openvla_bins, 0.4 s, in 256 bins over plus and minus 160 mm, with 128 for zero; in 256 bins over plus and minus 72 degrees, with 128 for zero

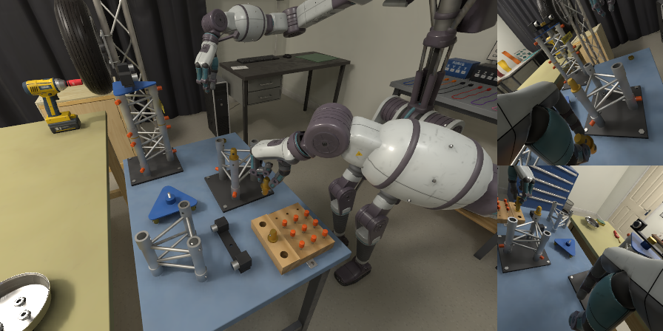R -164 -331 967, 0 80 60, -41 55 -73, 11, tips 21 36 154, 23 80 154, 9 54 93. L 50 40 643, -8 74 67, 86 39 -33, 5, tips 22 -39 152, 24 -74 155, 9 -55 81. Base. Camera 1283, -1 -80 -60

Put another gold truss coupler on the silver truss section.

128 128 128 128 128 128 23 128 128 128 128 128 128 128 128 128 125 56 147 128 128 129 0 128 128 128 128 128 128 128 128 127 128 128 128
